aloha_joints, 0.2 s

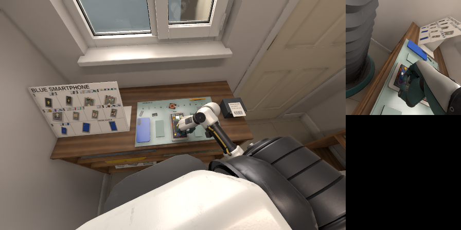R joints -13 24 122 53 -85 -53, 308 -215 41, -1 -2 -100, 37 93 -3, 0, tips 17 35 107, 19 54 108, 7 44 68, -10 41 60, -21 40 55. Torso joints 380. Base. Camera 63 -32 708, 49 -21 -85, -39 -92 0
[-0.219, 0.416, 2.135, 0.924, -1.483, -0.918, 0.00, 0.017, 0.035, 0.107, 0.019, 0.054, 0.108, 0.007, 0.044, 0.068, -0.010, 0.041, 0.060, -0.021, 0.040, 0.055, 0.380, 0.000, 0.000, 0.000]

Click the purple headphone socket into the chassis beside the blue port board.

[-0.213, 0.411, 2.131, 0.920, -1.487, -0.919, 0.00, 0.017, 0.038, 0.105, 0.019, 0.051, 0.107, 0.007, 0.044, 0.067, -0.010, 0.041, 0.061, -0.021, 0.040, 0.055, 0.380, 0.000, 0.000, 0.000]
